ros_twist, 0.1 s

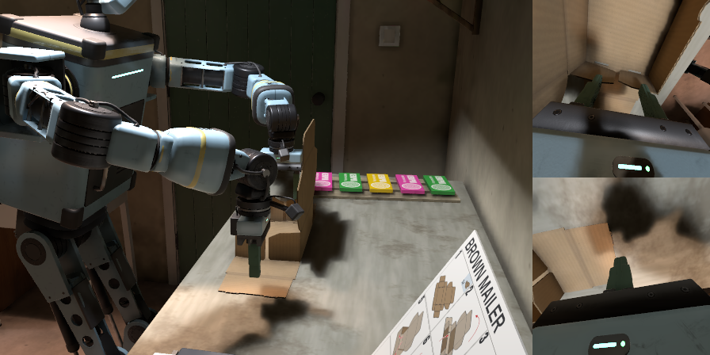R 517 -308 63, 1 -6 -100, 5 -100 6, 0. L 496 100 85, 1 2 -100, -100 -3 -1, 65. Base. Camera 740 -1236 556, -20 93 -30, 98 21 0

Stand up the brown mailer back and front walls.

right_twist: {linear: {x: -0.006, y: -0.015, z: -0.007}, angular: {x: 0.00, y: 0.00, z: 0.00}}
right_gripper: {position: 0.000}
left_twist: {linear: {x: 0.000, y: 0.000, z: 0.000}, angular: {x: 0.00, y: 0.00, z: 0.00}}
left_gripper: {position: 0.066}
cmd_vel: {linear: {x: 0.000, y: 0.000}, angular: {z: 0.00}}
